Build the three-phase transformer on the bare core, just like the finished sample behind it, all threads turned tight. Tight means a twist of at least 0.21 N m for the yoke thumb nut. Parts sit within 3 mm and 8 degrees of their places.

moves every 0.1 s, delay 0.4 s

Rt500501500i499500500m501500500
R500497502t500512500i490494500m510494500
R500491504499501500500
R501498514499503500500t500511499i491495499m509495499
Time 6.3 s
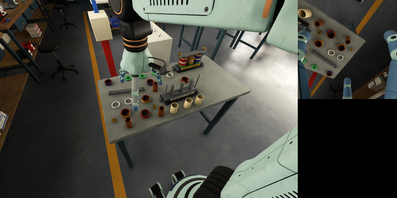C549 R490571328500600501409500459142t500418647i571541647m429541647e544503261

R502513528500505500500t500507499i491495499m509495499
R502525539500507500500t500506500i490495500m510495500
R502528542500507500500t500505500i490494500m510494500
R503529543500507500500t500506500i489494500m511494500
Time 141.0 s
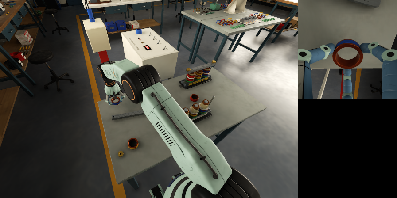C549 R447655388500600501401500510052t500466646i530518646m471517646e495558325

R553488494
R552489494
R551489494
R552489494
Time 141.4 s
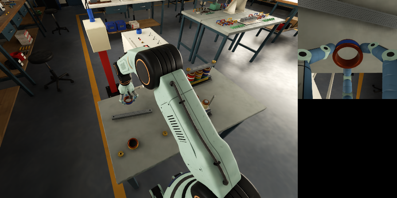C549 R470650385500600501401499510052t500466646i530518646m471517646e508542322

R552489494
R552489494
R552488494
R552489494
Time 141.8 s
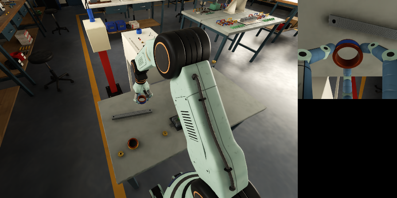C549 R493646382500600501401499510052t500466646i530518646m471517646e519531318

R551489494
R551489494
R552489493500500500500
R552489494
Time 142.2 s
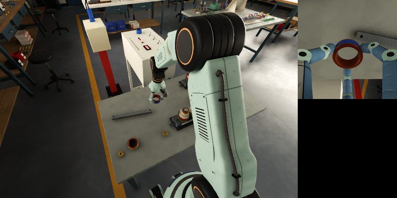C549 R516641379500600501401500510052t500466646i530518646m471517646e530524313

R552489494
R553489494
R552489493
R552489494
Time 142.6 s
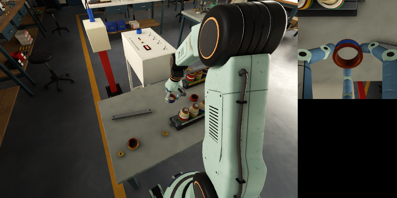C549 R535637376499600501401499510052t500466646i530518646m471517646e537521310

R551489494
R551490494
R548492494
R544494494
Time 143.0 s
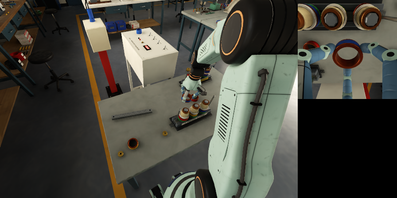C549 R561632373499600501401499510052t500466646i530518646m471517646e547517306

R528502497
R512510499
R503509500
hold
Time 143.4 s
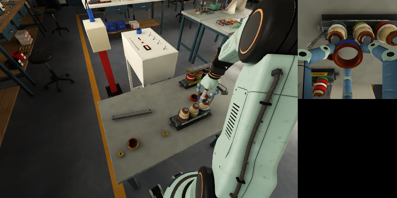C549 R582628370499600500401499510052t500466646i530518646m471517646e555517305

hold
Ri486489494m514491495
R500501500
R501507501
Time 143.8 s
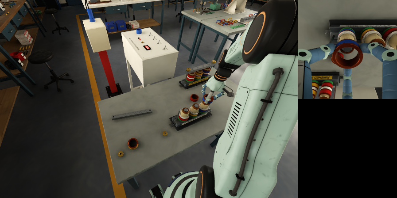C549 R585631370500600500401500510052t500466646i530518646m471517646e557518306

R501513501
R500516501
R500517500
R500518500
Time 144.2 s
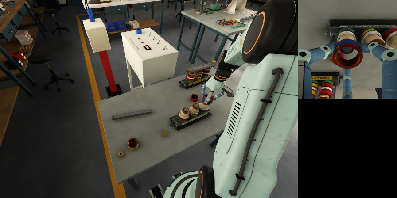C549 R586633370500600500401500510052t500466646i530517646m471516646e557519307

R500518500
R500516500
R500511500
R500506500
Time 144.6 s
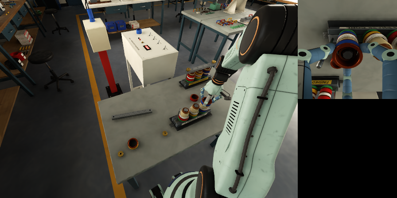C549 R586640370500600500401500510052t500466646i530517646m471516646e559522311

hold
hold
hold
R500500500t500506498i493495498m507496498
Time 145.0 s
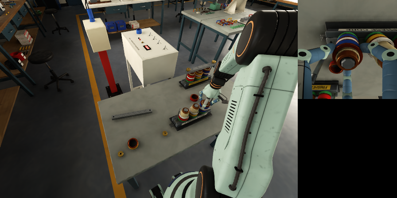C549 R586646370500600500401500510052t500466646i530517646m471516646e560524313

R500499500t500500501i499500500m501500500
R500492500t500498500i502501500m498501500
R500481500t500496500i503502500m496502500
R500467500t500494499i505503500m493504500
R500456502
R499455509t500497500
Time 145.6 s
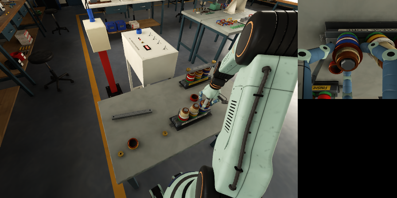C549 R586644370500600500401500510055t500464647i531518646m470517646e559524313

R498465518
R497490532m500501500
R497516543
R497528548
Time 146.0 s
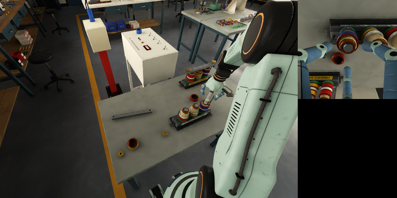C549 R586628372500600501401500510067t500458646i536520646m464521646e557518306

R496530547
R496529541
R497530535
R499526520
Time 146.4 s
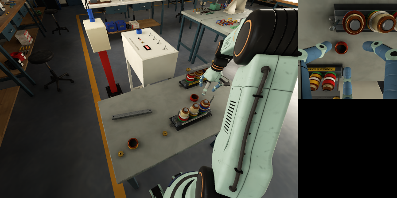C549 R584630389500600500401500510068t500458646i536521646m464521646e559527317

R499521507
R500511500
R500503499
hold
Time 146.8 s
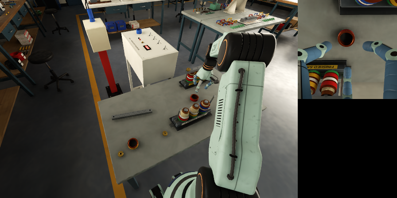C549 R583642403500600499401500510068t500458646i536521646m464521646e561541329

hold
R500507500
R501515500500499500500
R501526500
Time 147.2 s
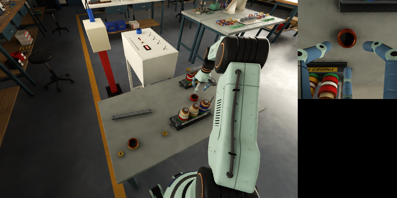C549 R583644403500600500401500510068t500458646i536521646m464521646e561542330

R500535500
R500536500
R500531500
R500524499
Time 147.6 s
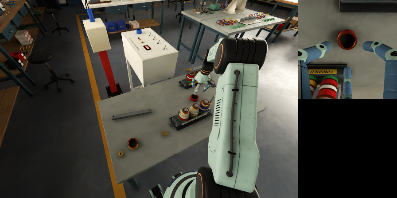C549 R583651403500600500400500509068t500458646i536521646m464521646e562545332

R500515499
R500507500
R500502500
hold
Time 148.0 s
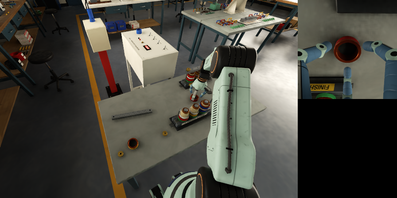C549 R583664403500600500400500509068t500458646i536521646m464521646e563552336

hold
Rt500505500i495497500m505497500
Rt500512500i490494500m510494500
Rm510494500
Rt500502500i499500500m501499500
Rt500503498i494497498m505497498
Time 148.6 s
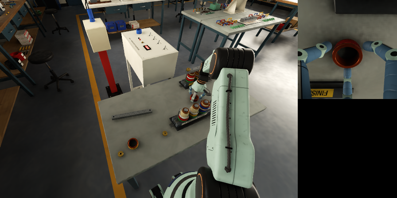C549 R583666403500600500400500509068t500458646i536521646m464521646e563553337

Rt500508497i488493496m511493496
R500499500t500512496i484490494m516491494
R500492500m515492495
R500483500
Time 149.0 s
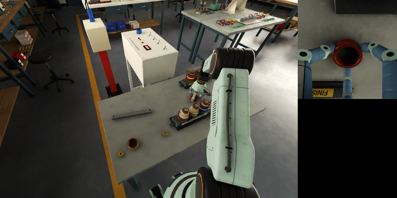C549 R583666403500600500400500509055t500465647i531518646m469518647e563553337

R499470498
R497460495
R493455489m513492495
R488457482
R482462474
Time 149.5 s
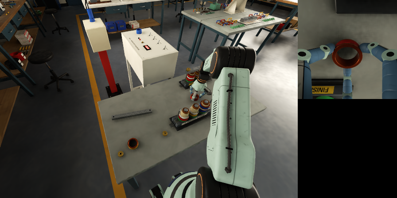C549 R583661403500600500400500509052t500465646i530517646m471517646e562549334

R478468467
R476477463
R474484461
R472486459
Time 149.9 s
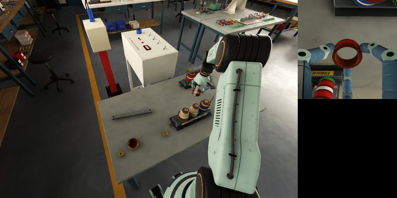C549 R579643397500600501400500509052t500465646i530517646m471517646e557534324

R473487459
R473488459
R473489459
R474491461
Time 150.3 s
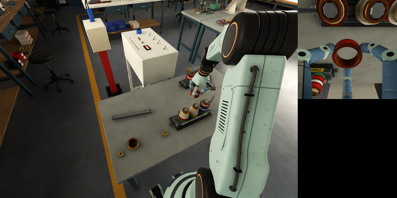C549 R568634380500600501400500510052t500465646i530517646m471517646e550520310

R477494466i486490495m514493496
R486502479
R494509490
R499508498
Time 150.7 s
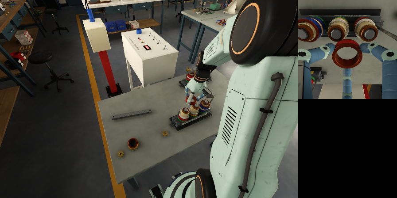C549 R557629363500600501400500509052t500465646i530517646m471517646e544511295

R500503500
hold
hold
R500507501499501500500
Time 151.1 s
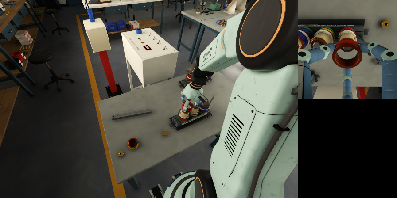C549 R551631354500600501400500509052t500465646i530516646m471517646e543510292

R500514501
R500517501
R500517500
R500518500
